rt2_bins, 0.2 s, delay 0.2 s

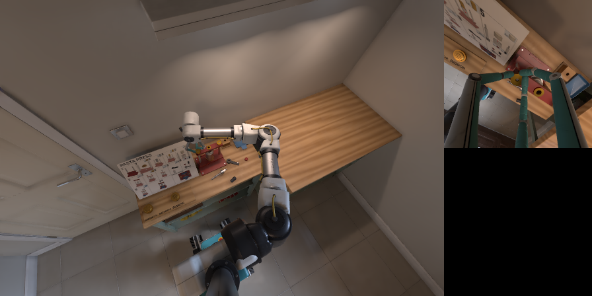R 586 -131 234, 1 0 -100, 9 -100 0, 20, tips 0 -17 198, 15 2 198, 11 13 192. Camera 43 -35 1211, 44 -21 -87, -44 -90 0

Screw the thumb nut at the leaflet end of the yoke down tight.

0 128 128 128 128 128 128 219 128 123 128 133 131 129 121 130 130
